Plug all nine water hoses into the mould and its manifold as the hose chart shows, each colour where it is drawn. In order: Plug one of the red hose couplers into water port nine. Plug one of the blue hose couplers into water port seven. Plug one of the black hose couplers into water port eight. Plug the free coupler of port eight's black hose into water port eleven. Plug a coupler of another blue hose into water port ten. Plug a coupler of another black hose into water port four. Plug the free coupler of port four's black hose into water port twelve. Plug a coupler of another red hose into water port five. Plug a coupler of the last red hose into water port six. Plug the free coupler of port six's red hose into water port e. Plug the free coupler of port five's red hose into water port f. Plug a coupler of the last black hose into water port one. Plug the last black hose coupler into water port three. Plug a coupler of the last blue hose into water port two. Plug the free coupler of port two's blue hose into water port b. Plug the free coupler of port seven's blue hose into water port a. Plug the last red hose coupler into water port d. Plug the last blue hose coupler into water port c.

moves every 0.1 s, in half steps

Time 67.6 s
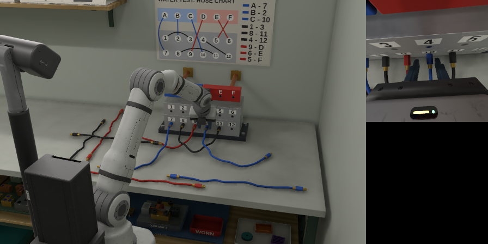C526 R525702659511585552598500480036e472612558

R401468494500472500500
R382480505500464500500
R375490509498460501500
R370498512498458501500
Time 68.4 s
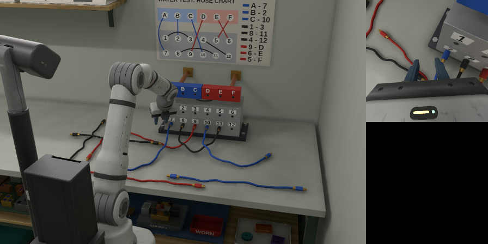C526 R476698663484585550595500531036e456606555

R372510511500462500500
R373512513501462502500
R373512510501460502500
R373510513500460500500
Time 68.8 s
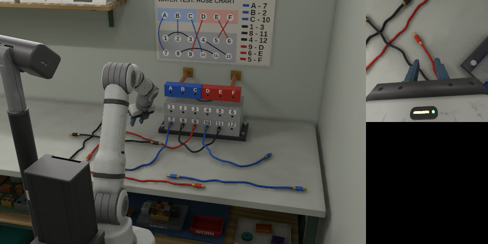C526 R445701666468585542580500560036e449607559

R373510513500460500500
R374510512499460503500
R374510512499460503500
R374508512500462500500
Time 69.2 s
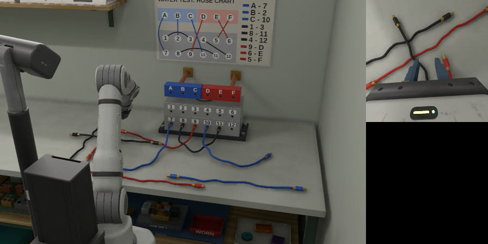C526 R421703669458585532561500579036e441612567

R374506512500462500500
R376508511501462502500
R379514511501462502500
R391520511501466502500
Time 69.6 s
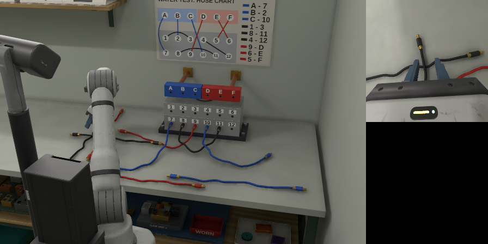C526 R393705672451585519536500593036e431620576

R411526510501472502500
R444530505500482500500
R471528502500492500500
R491516501
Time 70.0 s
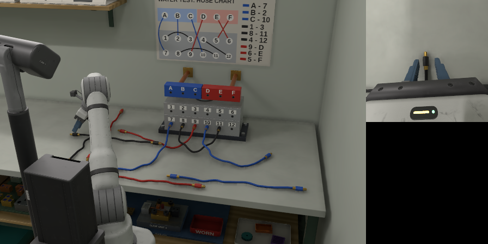C526 R376711674449585510519500598036e425627583

hold
hold
R500500500
R500502500500500500497
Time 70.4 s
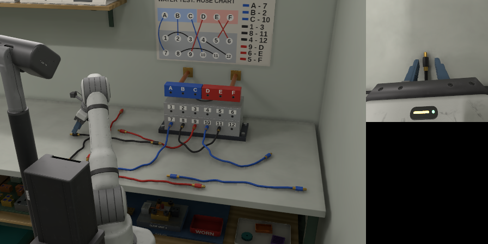C526 R376712674448585510519500598036e425627583

R501506497497504492500
R501514494496508483500
R498522494497506485500
R501526497500504493497
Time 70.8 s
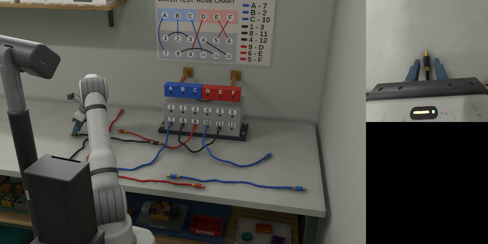C526 R376715673456589510522500598033e422628583

R502522499499502498500
R502512499
R500506500
hold
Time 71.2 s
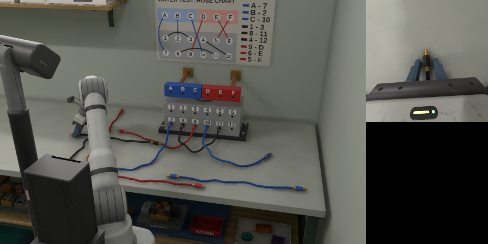C526 R376718673456589510523500597030e422629583

hold
R500504500499500498471
hold
R500504500500500500500
